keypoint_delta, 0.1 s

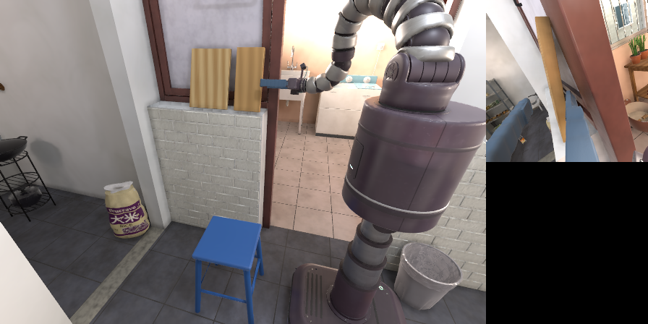R 139 223 1272, -83 8 55, 55 24 80, 80. Camera 1319, 0 48 88, 100 1 0

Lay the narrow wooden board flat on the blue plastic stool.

R466501519500501501501500501
